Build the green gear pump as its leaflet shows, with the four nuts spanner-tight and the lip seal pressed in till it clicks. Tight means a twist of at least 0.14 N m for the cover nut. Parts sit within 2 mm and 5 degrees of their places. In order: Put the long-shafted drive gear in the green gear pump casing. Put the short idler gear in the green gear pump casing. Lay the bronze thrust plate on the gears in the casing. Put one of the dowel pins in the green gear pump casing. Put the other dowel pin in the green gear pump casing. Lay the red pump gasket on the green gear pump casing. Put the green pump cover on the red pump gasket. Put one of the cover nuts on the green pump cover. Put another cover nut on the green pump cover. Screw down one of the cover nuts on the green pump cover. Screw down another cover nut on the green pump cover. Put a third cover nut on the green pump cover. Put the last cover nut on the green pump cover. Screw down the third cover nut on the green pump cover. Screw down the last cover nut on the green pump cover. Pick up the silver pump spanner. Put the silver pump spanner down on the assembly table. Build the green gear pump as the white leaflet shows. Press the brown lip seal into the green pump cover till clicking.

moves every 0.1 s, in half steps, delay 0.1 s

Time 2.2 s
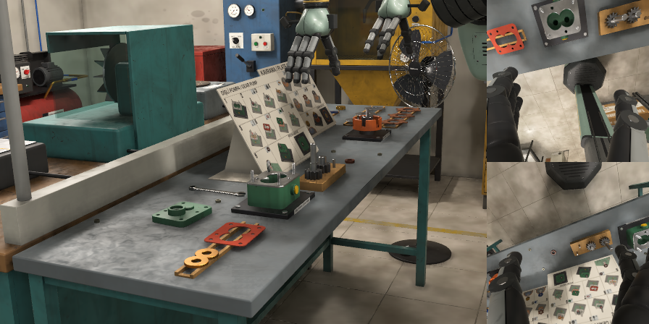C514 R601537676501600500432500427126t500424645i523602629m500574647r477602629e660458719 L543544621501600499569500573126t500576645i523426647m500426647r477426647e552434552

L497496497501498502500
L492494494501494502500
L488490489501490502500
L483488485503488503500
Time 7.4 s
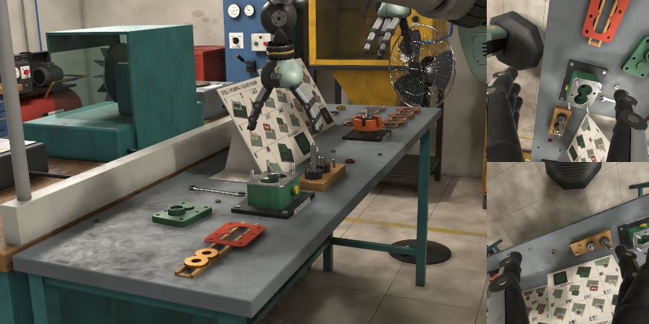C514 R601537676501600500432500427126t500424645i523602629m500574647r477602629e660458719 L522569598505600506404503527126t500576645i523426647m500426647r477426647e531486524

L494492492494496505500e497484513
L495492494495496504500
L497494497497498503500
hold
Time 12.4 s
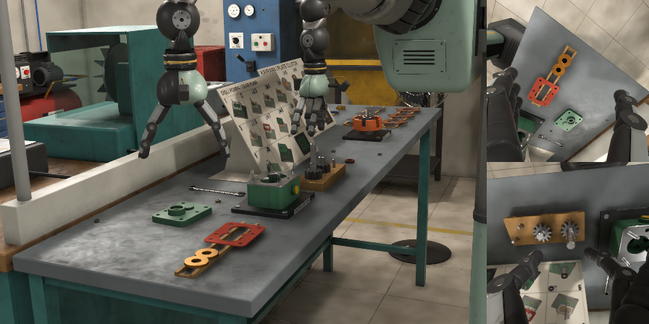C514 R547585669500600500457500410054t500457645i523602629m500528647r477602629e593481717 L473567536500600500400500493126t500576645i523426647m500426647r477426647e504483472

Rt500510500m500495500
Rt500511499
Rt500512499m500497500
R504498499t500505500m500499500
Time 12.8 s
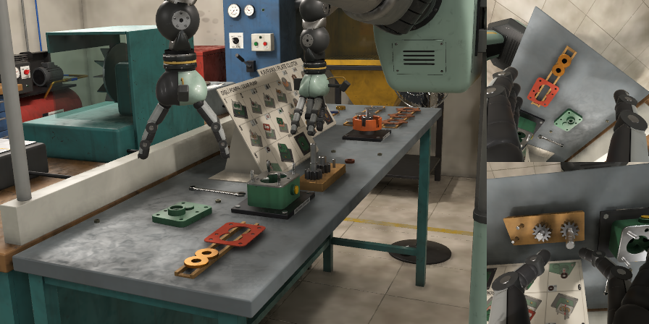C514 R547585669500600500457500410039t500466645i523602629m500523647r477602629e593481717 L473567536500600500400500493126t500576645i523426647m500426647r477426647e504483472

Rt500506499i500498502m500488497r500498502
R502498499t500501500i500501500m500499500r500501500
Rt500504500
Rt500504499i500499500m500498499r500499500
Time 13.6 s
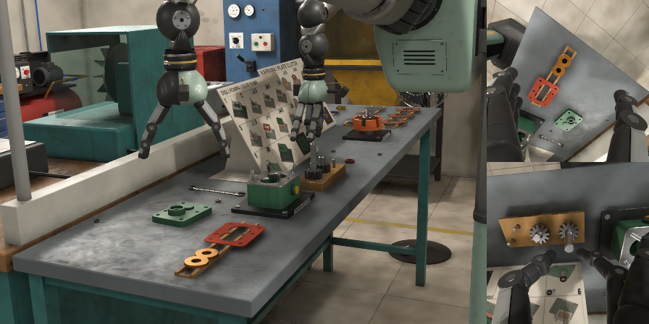C514 R546591669500600500457500410026t500476645i523599633m500520646r477599633e591483717 L473567536500600500400500493126t500576645i523426647m500426647r477426647e504483472

R503560500t500501500i500504496m500502501r500504496e491554505
R504560502i500507494m500508503r500507494e493556504
R504554502t500496502m500511503
R503538500i500504496m500505501r500504496
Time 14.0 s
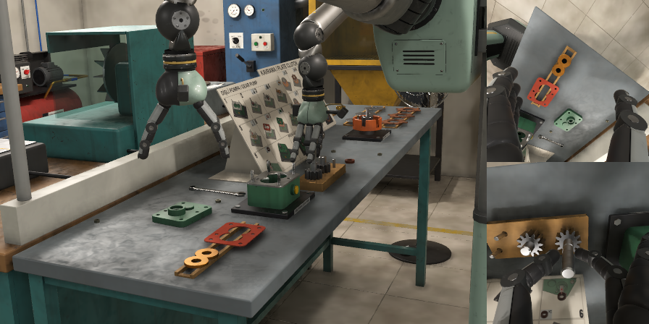C514 R545604669500600500457500410022t500479644i523600632m500519646r477600632e587494717 L473567536500600500400500493126t500576645i523426647m500426647r477426647e504483472

R503522500i500501499m500501500r500501499
R502508499
hold
hold
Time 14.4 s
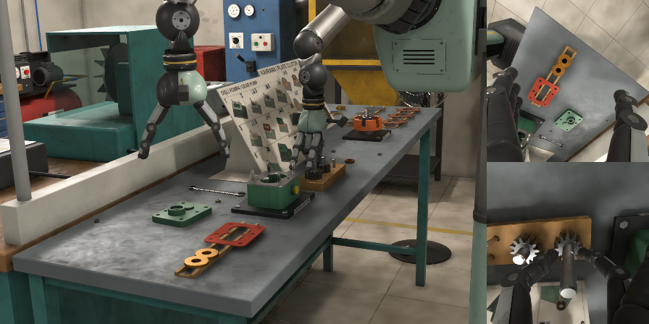C514 R545609669500600500457500410026t500477645i523602629m500522647r477603629e586497717 L473567536500600500400500493126t500576645i523426647m500426647r477426647e504483472

hold
Rt500504500m500496500
Rt500506500m500494500
hold
Rt500506500m500494500
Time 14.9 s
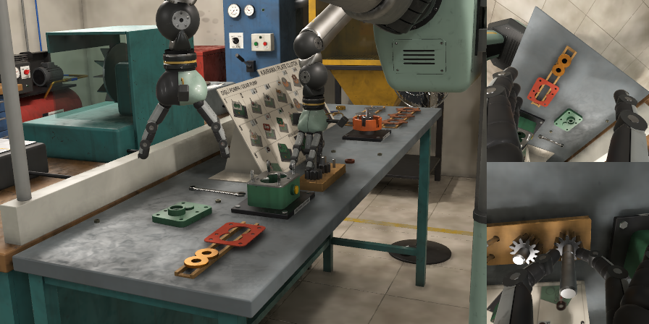C514 R545608669500600500457500410021t500480645i523602629m500519647r477602629e586497717 L473567536500600500400500493126t500576645i523426647m500426647r477426647e504483472

Rt500506500m500494500
Rt500503499m500496498
Rt500508496i500497503m500487494r500497503
Rt500513494i500494505m500479490r500494505
Rt500515493i500494505m500477489r500494505
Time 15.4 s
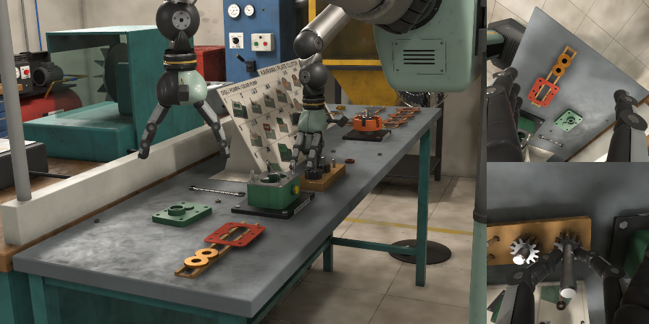C514 R545608669500600500457500410013t500484645i523602630m500515647r477602630e586497717 L473567536500600500400500493126t500576645i523426647m500426647r477426647e504483472

Ri500494505r500494505
Ri500494505r500494505
Ri500493505r500493505
hold
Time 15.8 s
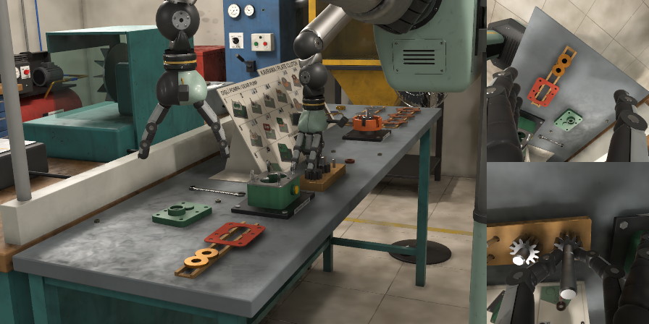C514 R545609669500600500457500410012t500485645i523596635m500514646r477596635e586497717 L473567536500600500400500493126t500576645i523426647m500426647r477426647e504483472

R503488500
R503470500i500496502r500496502
R502450499i500496503r500496503
R502434499i500495503r500495503
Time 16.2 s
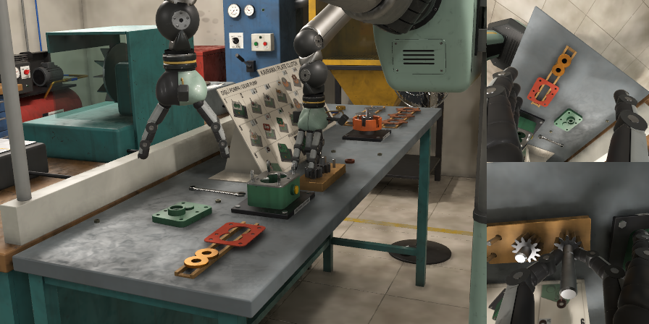C514 R546606669500600500457500410012t500485645i523588640m500514646r477588640e587496717 L472567536500600500400500493126t500576645i523426647m500426647r477426647e504483472

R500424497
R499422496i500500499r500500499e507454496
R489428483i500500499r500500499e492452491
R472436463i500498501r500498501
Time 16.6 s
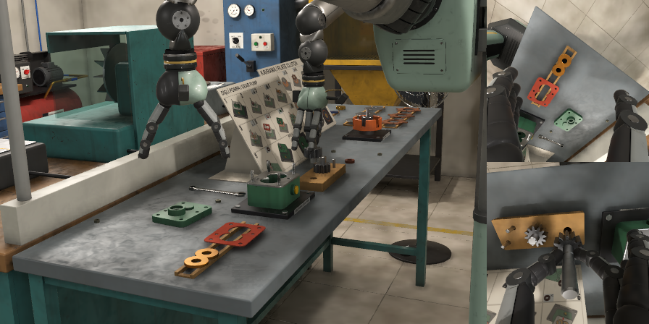C514 R545591668500600500457500410012t500485645i523584643m500514646r477584643e590488718 L473567536500600500400500493126t500576645i523426647m500426647r477426647e504483472

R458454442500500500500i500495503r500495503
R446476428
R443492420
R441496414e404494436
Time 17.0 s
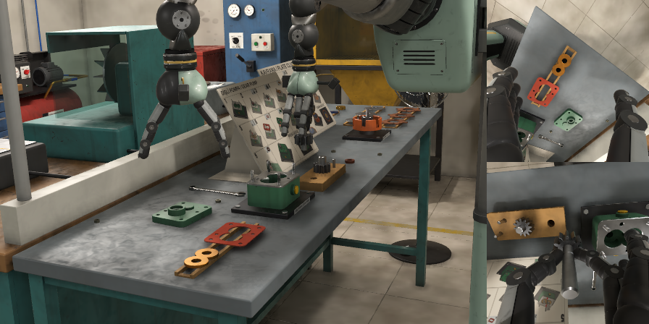C514 R539582659500600500457500410012t500485645i523581644m500514646r477581644e578481711 L473567536500600500400500493126t500576645i523426647m500426647r477426647e504483472

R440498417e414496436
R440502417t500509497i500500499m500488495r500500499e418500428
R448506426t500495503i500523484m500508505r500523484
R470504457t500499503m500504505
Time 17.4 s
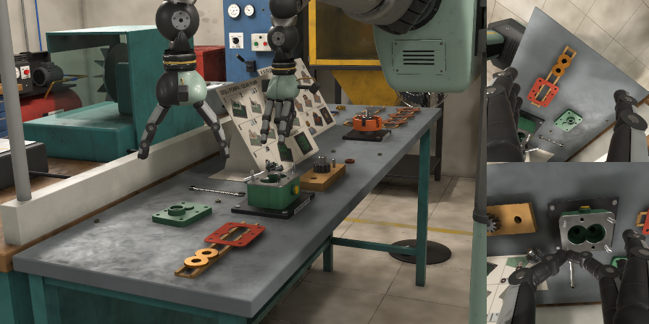C514 R523582638500600500457500410000t500491642i523579645m500504642r477579645e559480696 L472567536500600500400500493126t500576645i523426647m500426647r477426647e504483472

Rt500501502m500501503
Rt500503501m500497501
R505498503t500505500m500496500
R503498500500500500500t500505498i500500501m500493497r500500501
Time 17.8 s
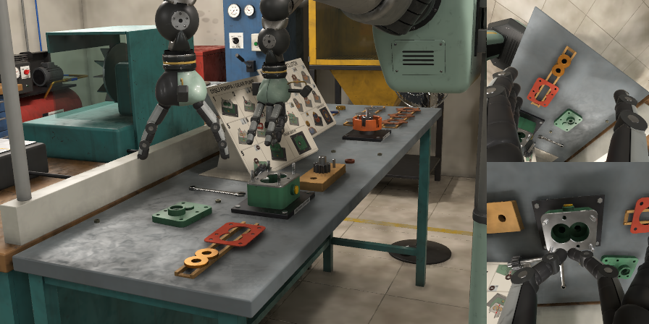C514 R519582633500600500457500410000t500490645i523601630m500507647r477601630e554481692 L472567536500600500400500493126t500576645i523426647m500426647r477426647e504483472

Rt500509496i500497503m500486494r500497503
Rt500503499i500494505m500492497r500494505
Rt500482506i500489508m500511503r500489508
Rt500454507i500482512m500536507r500482512
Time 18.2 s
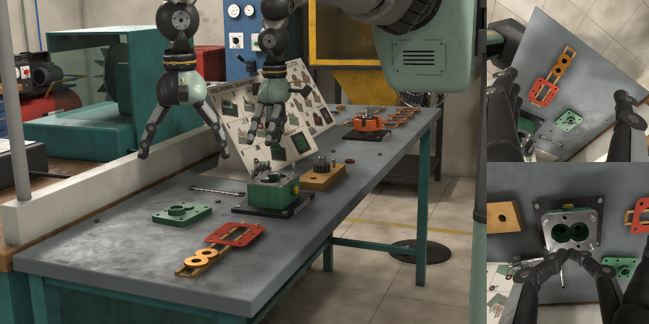C514 R519582633500600500457500410000t500492645i523599632m500505647r477599632e554481691 L472567536500600500400500493126t500576645i523426647m500426647r477426647e504483472

Rt500442502i500479512m500561502r500479512
Rt500454497i500483509m500557496r500483509
Rt500471493i500490504m500533493r500490504
Rt500482494m500516495
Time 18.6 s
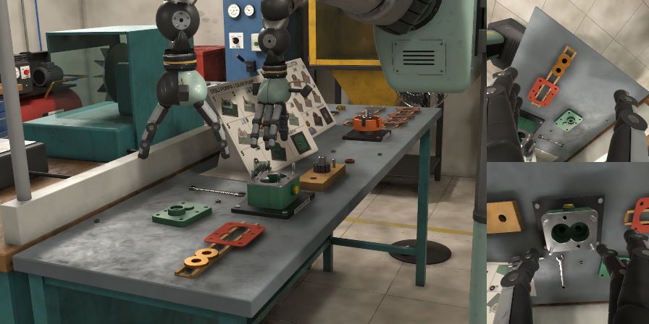C514 R519582633500600500457500410098t500442651i523578645m500558652r477578645e554481691 L473567536500600500400500493126t500576645i523426647m500426647r477426647e504483472

hold
Ri500499500m500502499r500499500
R498502517500520503500t500501498i500496500m500496499r500496500
R492508538501548507500t500506499i500493500m500492500r500493500
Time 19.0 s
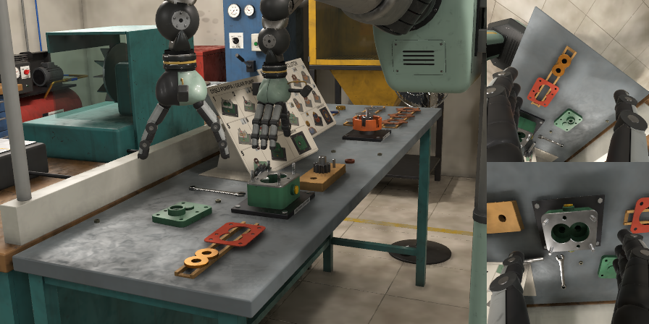C514 R519582633500600500457500410126t500427646i523574647m500574647r477574647e554481691 L472567536500600500400500493126t500576645i523426647m500426647r477426647e504483472

R489510547502564509500t500509499i500491500m500491500r500491500
R488510549503568510500t500510500i500490500m500490500r500490500
R486510550505568509500t500509500i500490500m500490500r500490500e511508514
R488510549506566508500t500507500i500489500m500490500r500489500e505490503
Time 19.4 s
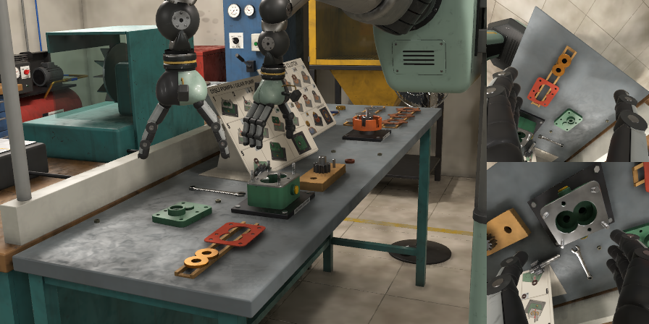C514 R516584642495600502423497437109t500435645i523563647m500562647r477563647e558485697 L473567536500600500400500493126t500576645i523426647m500426647r477426647e504483472

R485508548506568508500t500506500i500489500m500489500r500489500e502486499
R485508548508568506500t500506500i500489500m500489500r500489500e497496497
R486510550508568506500t500507500i500489500m500489500r500489500e493508495
R486512550508566504500t500508499i500489500m500489500r500489500e492516496
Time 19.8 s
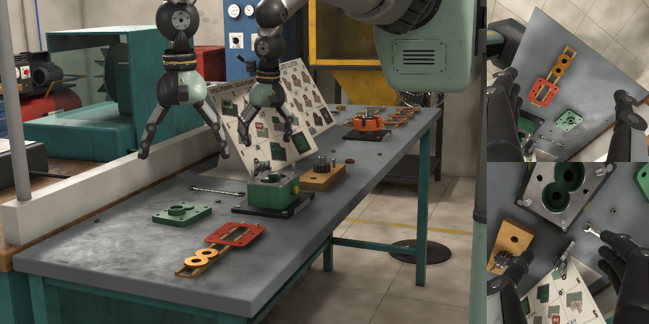C514 R512587652493599511402495482088t500443646i523549647m500549647r477549647e558483697 L473567536500600500400500493126t500576645i523426647m500426647r477426647e504483472

R486518550508562504500t500509499i500488500m500489500r500488500e488516492
R488526546508554504500t500509500i500488500m500489500r500488500e487520490
R490532539507540502500t500510500i500488500m500489500r500488500e487530493
R494536531504526499500t500510500i500488500m500488500r500488500e489532496
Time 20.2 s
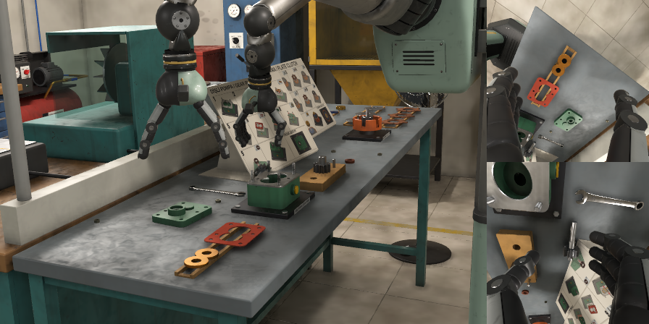C514 R509591663498598519405492529067t500452645i523536647m500536647r477536647e557487696 L472567536500600500400500493126t500576645i523426647m500426647r477426647e504483472

R497538525503516500500t500510500i500488500m500488500r500488500e492528496
R499540521501508502500t500510500i500494500m500494500r500494500e495524497
R498538517501504502500t500511500i500495500m500494500r500495500
R499538514t500512500i500496500r500496500
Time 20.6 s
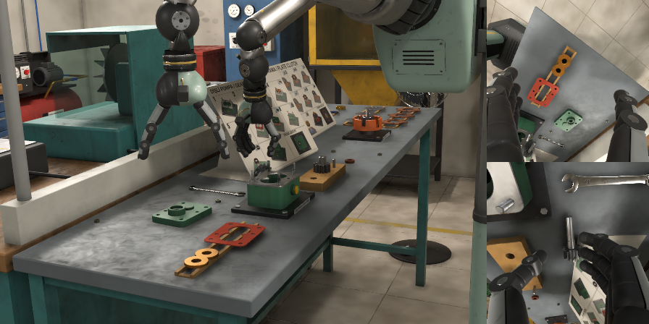C514 R507600669501598521410492542043t500463645i523523647m500523647r477523647e555493695 L472567536500600500400500493126t500576645i523426647m500426647r477426647e504483472

R500526510t500512500
Rt500502499m500497499
R503500500t500505498i500496499m500496499r500496499
Rt500503500i500500499m500499500r500500499
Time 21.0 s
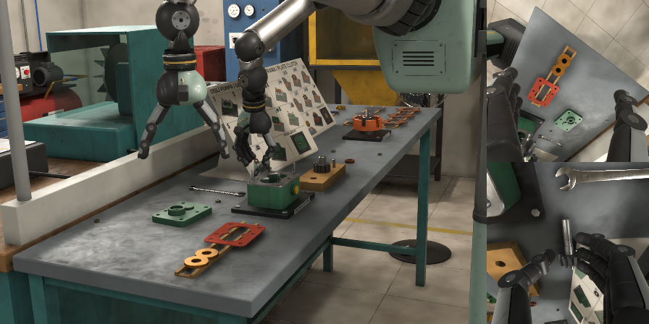C514 R506606671501598521410491543028t500474645i523519647m500520647r477519647e555496695 L472567536500600500400500493126t500576645i523426647m500426647r477426647e504483472

Rt500504500i500501500m500501500r500501500
Rt500504500
Rt500504499i500498500m500498499r500498500
R504498502t500499500i500501500m500501500r500501500
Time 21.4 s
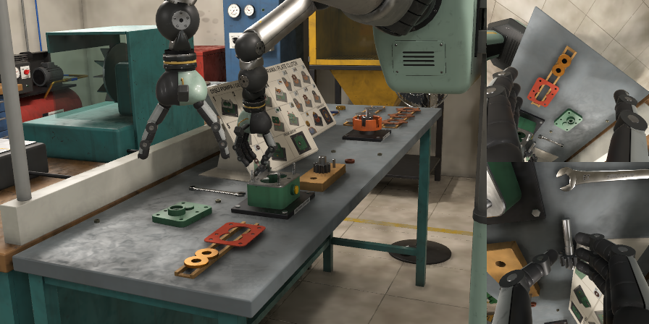C514 R506606671501598521410491543024t500477645i523519646m500519647r477519646e555496695 L473567536500600500400500493126t500576645i523426647m500426647r477426647e504483472

Rt500500501
Rt500500501i500501500m500501500r500501500
hold
Rt500501500
R504506502
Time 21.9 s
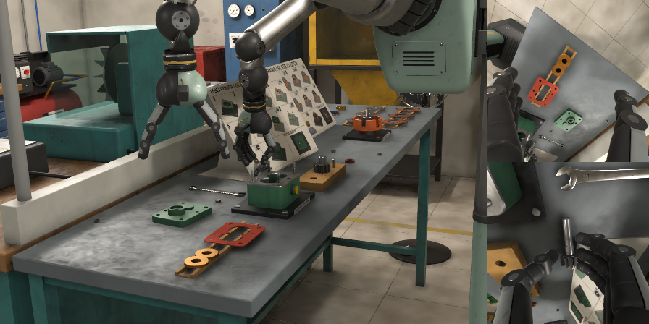C514 R507606671501598521410491543023t500478645i523519647m500519646r477519646e555496695 L473567536500600500400500493126t500576645i523426647m500426647r477426647e504483472

R502526506501498502500
R502544509503496500500
R500548510503496500500
R501544507503498500500
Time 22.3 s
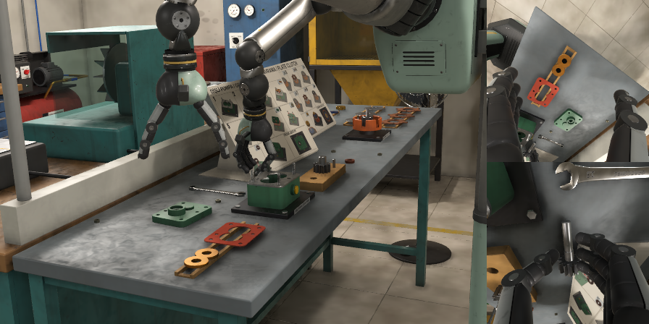C514 R506611672500597522409491541022t500479645i523519647m500519646r477519646e554500695 L473567536500600500400500493126t500576645i523426647m500426647r477426647e504483472

R502534506
R504526502501498502500
R503520500e502526499
R503518500e502528499
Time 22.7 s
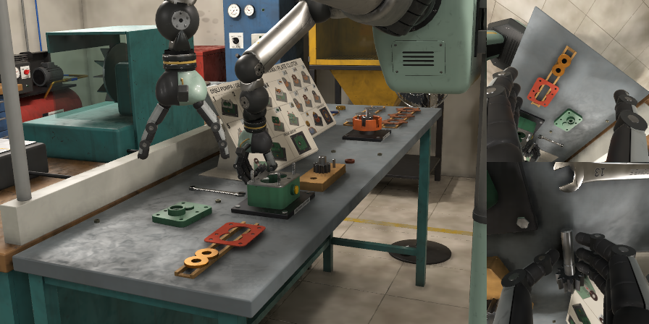C514 R506620673500597524409490540022t500479645i523519647m500519646r477519646e553505694 L472567536500600500400500493126t500576645i523426647m500426647r477426647e504483472

Re503518500
hold
hold
hold
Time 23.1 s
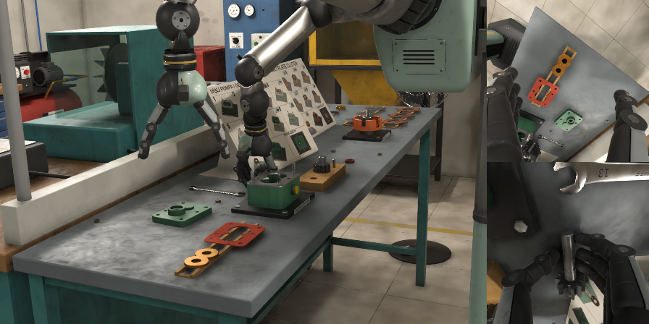C514 R506621673500597524409490540022t500479645i523519646m500519646r477519646e554509694 L473567536500600500400500493126t500576645i523426647m500426647r477426647e504483472

Rt500503500i500498500m500498500r500498500
Rt500505500i500496500m500496500r500495500
Rt500505500
Rt500505500i500496500m500496500r500495500
R506502501t500505500i500496500m500496500r500495500
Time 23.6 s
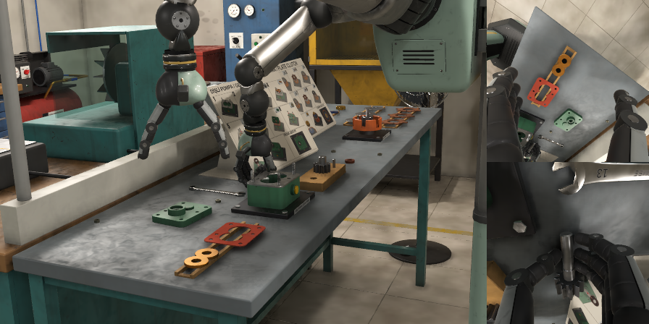C514 R506621673499597524409490540016t500483645i523517646m500516646r477516647e554509694 L473567536500600500400500493126t500576645i523426647m500426647r477426647e504483472

Rt500500499i500496500m500496500r500500499
Rt500500499i500495500m500501500r500501499
Rr500501500
Ri500495500
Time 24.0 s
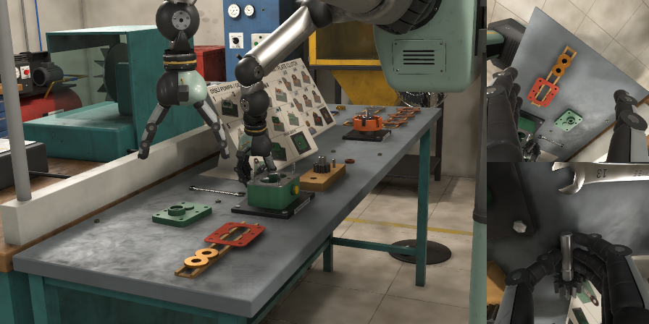C514 R506621673499597524409489540014t500482645i523516647m500514647r477514646e554509694 L473567536500600500400500493126t500576645i523426647m500426647r477426647e504483472

Rt500502499i500499499m500499499
Rt500512496i500494498m500494498r500495498
Rt500520491i500489496m500489496r500490496
Rt500524488i500486495m500487495r500487495
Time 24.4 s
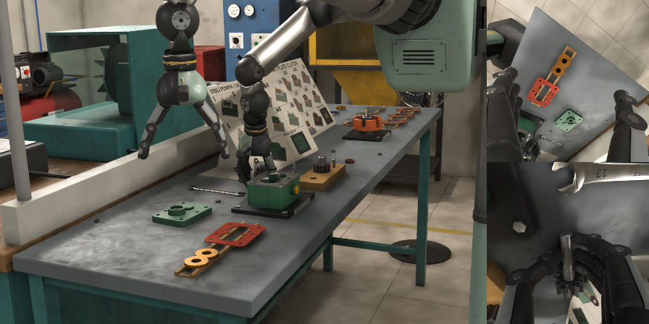C514 R506621673499597524409489540012t500485644i523515646m500514646r477515646e554509694 L473567536500600500400500493126t500576645i523426647m500426647r477426647e504483472

Rt500522489m500487495
Ri500485495m500486495r500487495
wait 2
R507496499
R507488499
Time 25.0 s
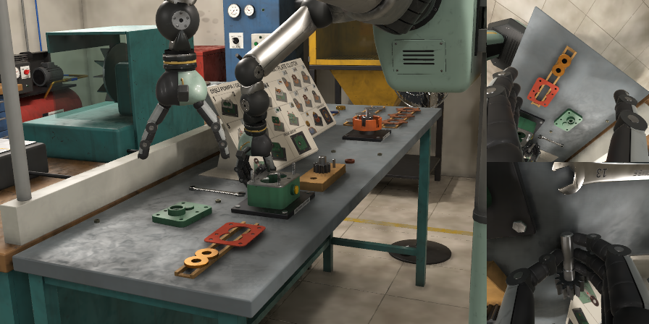C514 R506621673499597524409489540010t500486644i523514646m500514646r477514646e554509694 L473567536500600500400500493126t500576645i523426647m500426647r477426647e504483472

R504482499t500519490i500488495m500488495r500488495
R504474499t500516493i500490496m500490496r500490496
R507462496t500518492i500489496m500488496r500489496
R509454495t500520490i500489496m500487495r500489496
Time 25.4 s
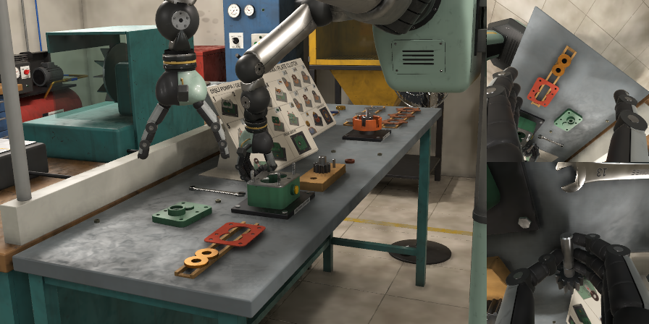C514 R507618673499597524409490540010t500486644i523513646m500514646r477514646e555507695 L472567536500600500400500493126t500576645i523426647m500426647r477426647e504483472

R509452495t500521489i500489496m500485494r500492497e505468506 Le497496505
R509448495496502501500t500519491m500484493r500495498e510466512
R512446493490502503500t500518490m500479491r500496498e525470524
R514446491481502505500t500516492i500498500m500476490e539472535
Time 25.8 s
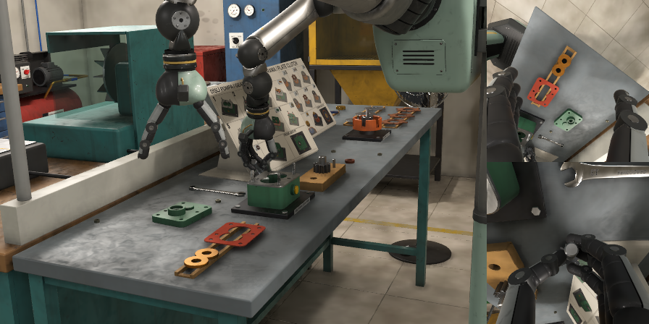C514 R508608672499597522409490540009t500491642i523506644m500518648r477505643e557500698 L472567536500600500400500493126t500576645i523426647m500426647r477426647e504482472

R513442487469502510500m500474489r500497499
R515440483457502514500i500499500
R516438482451502516500t500513494i500498500r500498500
R516442479450502518500i500497499r500498500
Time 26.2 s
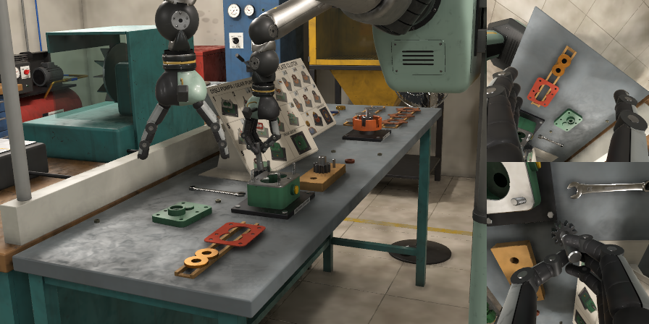C514 R510596668492600501410493543000t500495641i523504643m500513647r477502642e571496709 L472567536500600500400500493126t500576645i523426647m500426647r477426647e504483472

R514442476450502518500
R513444474448504519500m500477489r500498500
R512450467446508523500
R513460459446512526500e600532522 Le497496505
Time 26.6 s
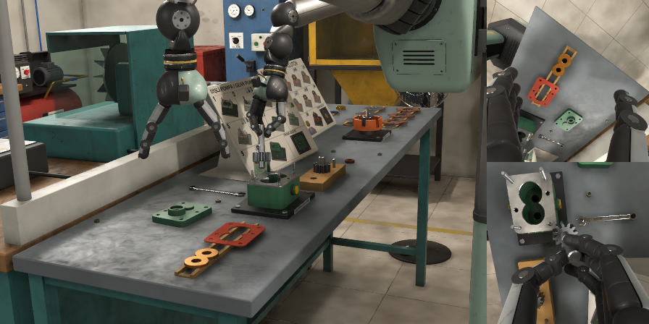C514 R513584662479592466412497547000t500495641i523504644m500513647r477500642e593498720 L473567536500600500400500493126t500576645i523426647m500426647r477426647e504483472

R512470451449518529500
R511480447453524531500
R512488441454528532500t500513494i500496499m500476488
R510494440458530534500
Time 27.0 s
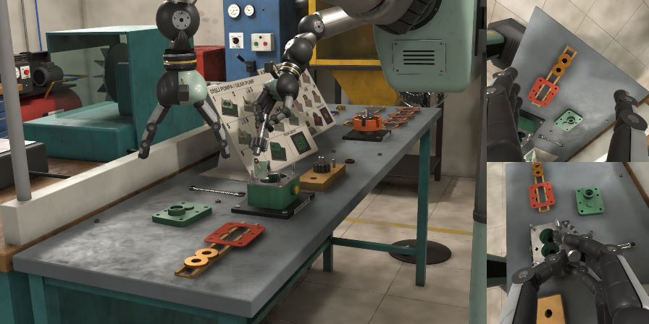C514 R514577652457567440419499558000t500495641i523504644m500513647r477499642e614506723 L473567536500600500400500493126t500576645i523426647m500426647r477426647e504482472

R509498438462532536500
R508498437463532537500
R508498437466532541500
R509500441470530540500t500512494m500475487
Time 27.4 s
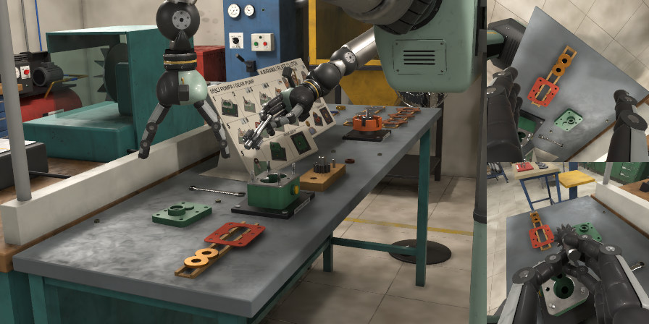C514 R515575639430535438434500575000t500495642i523504645m500513647r477499642e625517721 L473567536500600500400500493126t500576645i523426647m500426647r477426647e504482472

R511516453477524532500e471586474
R508526468485516523500
R505520483492508512500
hold
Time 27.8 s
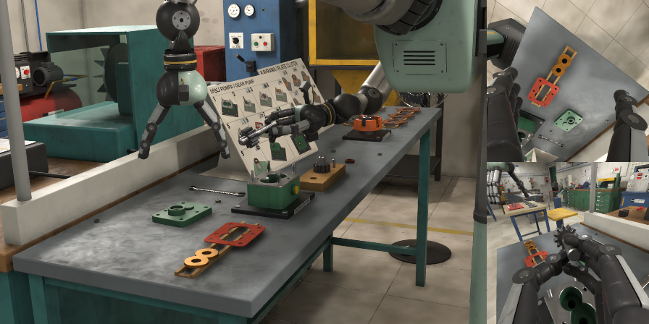C514 R516578629415508448448500585000t500495642i523504645m500513647r477499642e621534717 L473567536500600500400500493126t500576645i523426647m500426647r477426647e504482472

R503498497
Rm500474487
hold
hold
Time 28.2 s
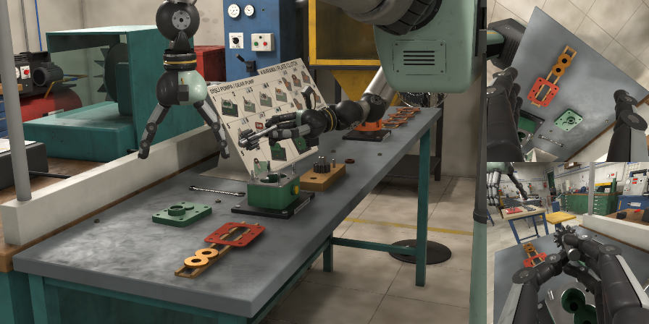C514 R516579628414506449449500586000t500495642i523504645m500513647r477499642e620536716 L473567536500600500400500493126t500576645i523426647m500426647r477426647e504482472

R502498499500500503500
Rt500511495m500473486
R502496499
hold
hold
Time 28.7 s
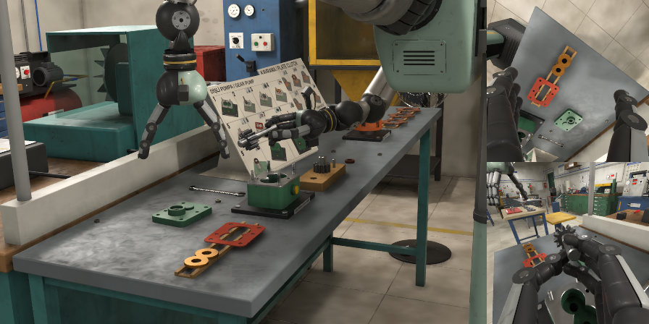C514 R516579628414506449449500586000t500495642i523504645m500513647r477499642e620536716 L473567536500600500400500493126t500576645i523426647m500426647r477426647e504482472

hold
R501494502505488491500
R500490503513474481500
R499488506518468478500
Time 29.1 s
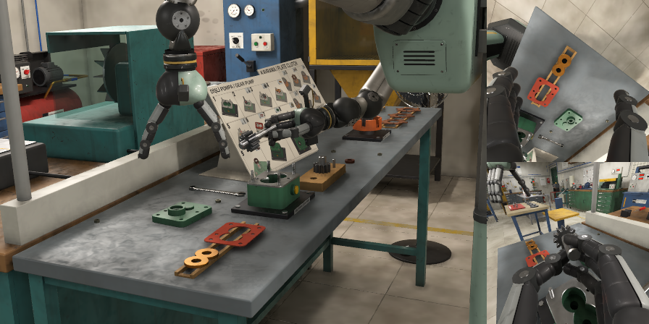C514 R516579628416509446446500584000t500495642i523504645m500513647r477499642e620534716 L473567536500600500400500493126t500576645i523426647m500426647r477426647e504482472

R499490506519466476500t500511495i500497498m500473485
R498488504522466479500
R498488504523468481500
R498488504525468483500
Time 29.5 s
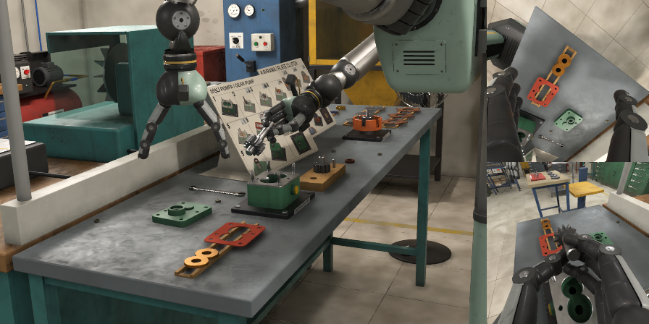C514 R516577628437534430425498566000t500495642i523504645m500513647r477499642e618521721 L473567536500600500400500493126t500576645i523426647m500426647r477426647e504482472

R498490504526466484500e441452504
R497488503527466489500e432456499
R496488501528466490500
R497490500528466490500
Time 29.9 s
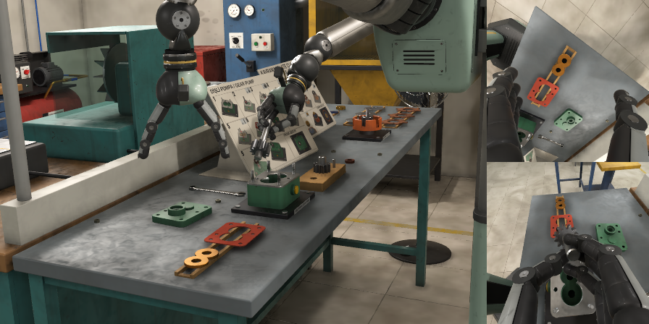C514 R515576629458552426412496548000t500495642i523504645m500513647r477499642e607511722 L473567536500600500400500493126t500576645i523426647m500426647r477426647e504482472

R498488501531466493500
R498488501530468496500
R497490500530466499500
R499490498531466500500t500510496i500498499
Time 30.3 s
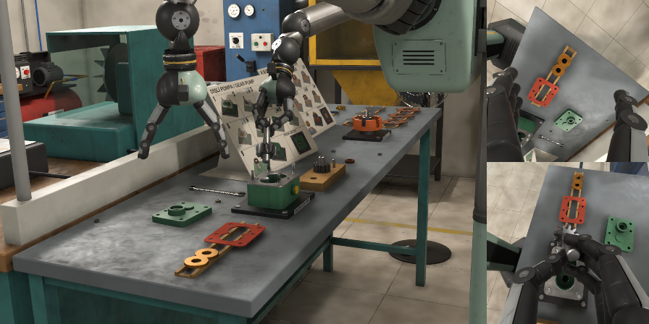C514 R515575629481572434402493520000t500495642i523504645m500512647r477499642e592503719 L473567536500600500400500493126t500576645i523426647m500426647r477426647e504482472

R499490498530466502500e428446463
R500490500529466504500
R500490500529466507500
R502488499530466509500
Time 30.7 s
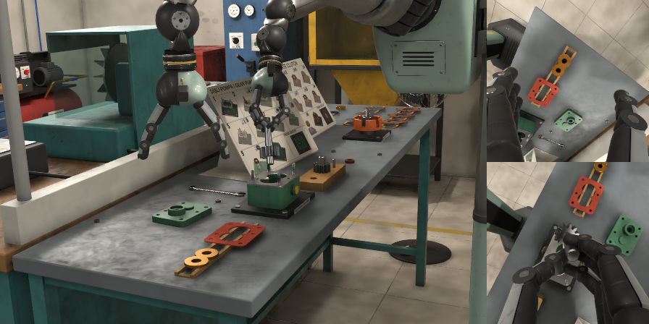C514 R515574630495586449401489492000t500494643i523503645m500512647r477499642e578492713 L472567536500600500400500493126t500576645i523426647m500426647r477426647e504483472

R502490499529466510500
R502490499527466511500
R503490500527464514500
R504492499527466517500t500512495i500497499m500472484r500498500
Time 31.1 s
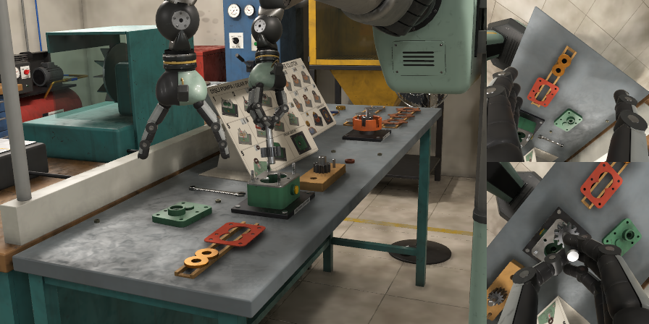C514 R514573630498595469408486464000t500494643i523503645m500512647r477499642e568483705 L472567536500600500400500493126t500576645i523426647m500426647r477426647e504483472

R504492499522468518500e475466466
R503492500513480510500
R504494502504494505500
R504498502
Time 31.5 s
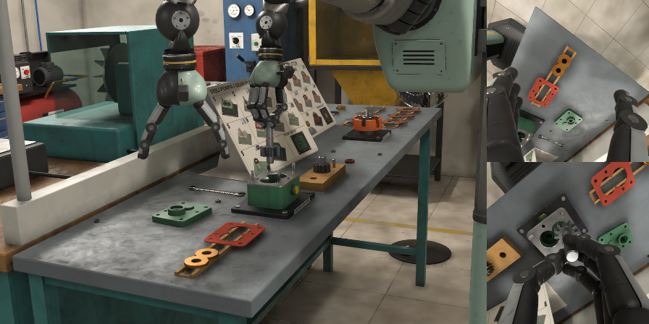C514 R515572630494598481418484445000t500494644i523503645m500511646r477497642e563475699 L473567536500600500400500493126t500576645i523426647m500426647r477426647e504482472

R501496502499500498500
R503496500
hold
hold
